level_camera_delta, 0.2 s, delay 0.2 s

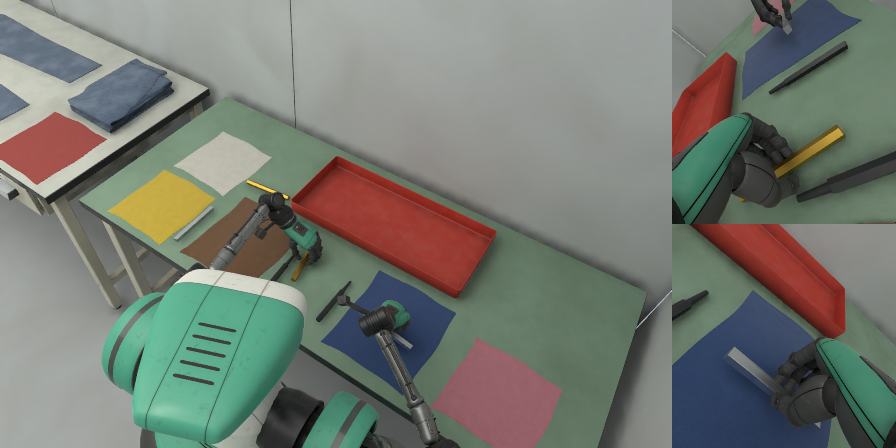R 164 1225 695, 0 100 1, 56 -1 83, 8, tips 16 36 124, 22 59 125, 4 59 125, -11 56 121, -28 56 109. L -67 1259 948, 1 100 -1, -91 1 41, 22, tips 15 -29 124, 21 -66 125, 4 -66 126, -12 -65 122, -28 -67 109. Base. Camera 1274, 2 76 65, 100 -3 0

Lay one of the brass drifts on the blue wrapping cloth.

R497513500500499500492t502534483i497477489m500488494r500498499l500500500 L500500500500500500495t500494500i500500500m500497499r500509500l500510500 B500500500
